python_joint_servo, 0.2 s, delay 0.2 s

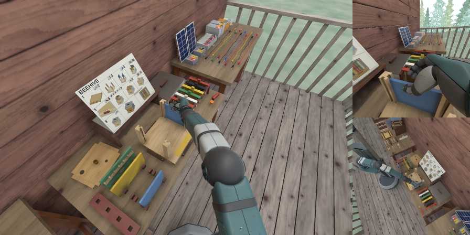R joints -80 69 59 -6 57, 168 823 185, -41 58 -70, 79 62 5, 30, tips 15 25 124, 21 69 125, 4 69 126. Torso joints 689. Base. Head 70 53. Camera -34 243 873, 21 57 -80, 94 -35 0
arm.servo_j([-1.396, 1.199, 1.028, -0.099, 0.990])
arm.gripper.move(0.030)
arm.move_thumb(0.015, 0.025, 0.124)
arm.move_index(0.021, 0.069, 0.125)
arm.move_middle(0.004, 0.069, 0.126)
torso.move(0.689)
base.move(0.000, 0.000, 0.000)
head.move(1.217, 0.919)

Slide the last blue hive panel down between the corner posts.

arm.servo_j([-1.427, 0.960, 1.433, -0.254, 0.993])
arm.move_middle(0.004, 0.070, 0.126)
